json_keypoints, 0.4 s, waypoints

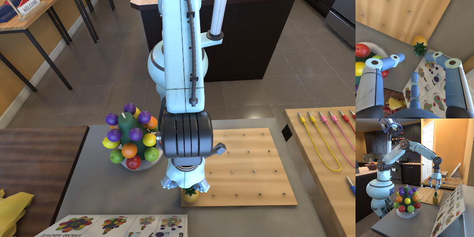R 568 -139 941, -5 -2 -100, 94 -35 -4, 52, tips 0 -34 146, 30 17 147, -30 17 147. Base. Camera 721 -166 1426, -60 10 -80, 25 97 -7
{"arm": {"points": [574.1, -136.2, 1060.5, 534.2, -126.2, 942.2, 601.6, -151.5, 939.3], "thumb": [0.0, -33.6, 146.1], "index": [29.8, 16.9, 146.8], "middle": [-29.6, 17.2, 146.8]}, "base": [0.0, 0.0, 0.000]}

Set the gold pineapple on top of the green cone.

{"arm": {"points": [577.5, -132.5, 1048.3, 545.1, -119.1, 928.2, 611.4, -145.0, 928.5], "index": [29.8, 16.8, 146.9], "middle": [-29.1, 16.9, 145.9]}, "base": [-0.1, -0.2, 0.000]}
